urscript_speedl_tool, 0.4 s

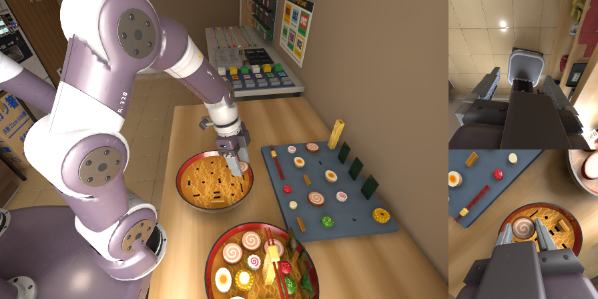R 33 462 446, 25 96 -11, -42 1 -91, 49. L -441 516 513, 0 100 0, 100 0 -9, 94. Base. Camera 594, -2 67 75, 100 3 0

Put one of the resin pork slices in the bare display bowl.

speedl(in_tool([-0.224, 0.020, -0.051, 0.00, 0.00, 0.00]), a=5) # right
rq_move(149) # right
speedl(in_tool([0.000, -0.001, 0.000, 0.00, 0.00, 0.00]), a=5) # left
rq_move(0) # left
set_base([0.000, 0.000, 0.000])
